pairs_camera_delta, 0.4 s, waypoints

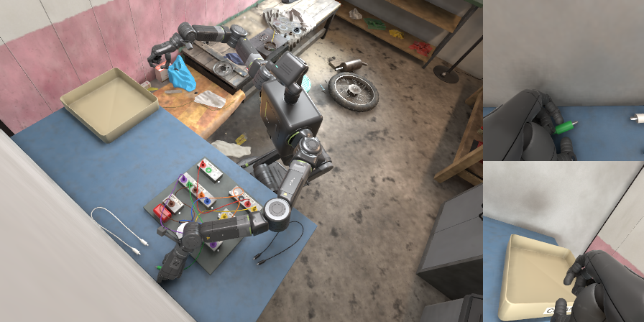R -408 -448 1287, -39 73 56, -80 3 -59, 11, tips 17 28 106, 18 66 108, 6 43 74, -10 40 66, -21 39 59. L -302 408 1012, -49 37 79, 23 -82 53, 11, tips 18 -29 106, 18 -65 108, 6 -43 74, -10 -40 66, -21 -39 60. Base. Camera 1103, 13 -51 -85

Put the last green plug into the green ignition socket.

R: position x=+0 y=+0 z=+0 grip=+1 thumb thumb_x=+1 thumb_y=+0 thumb_z=+0 index index_x=-1 index_y=+0 index_z=+0 middle middle_x=+0 middle_y=+0 middle_z=+0 ring ring_x=+0 ring_y=+0 ring_z=+0 little little_x=+1 little_y=+0 little_z=+0 | L: position x=+0 y=+1 z=+1 rotation rx=+0.0 ry=+0.1 rz=-0.1 grip=-4 thumb thumb_x=+0 thumb_y=-4 thumb_z=+0 index index_x=+1 index_y=+4 index_z=+0 middle middle_x=+0 middle_y=+0 middle_z=+0 ring ring_x=+0 ring_y=+0 ring_z=+0 little little_x=+0 little_y=+0 little_z=+0 | base forward=+0 left=+0 turn_left=+0.0
